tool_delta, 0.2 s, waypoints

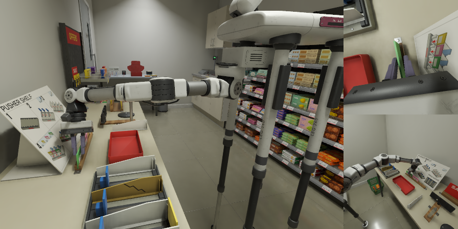R -360 376 668, 11 92 -37, -96 1 -26, 18. Base. Camera 404, 1 30 95, 100 -3 0

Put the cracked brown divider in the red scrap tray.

R511499478499500502522 B500500500
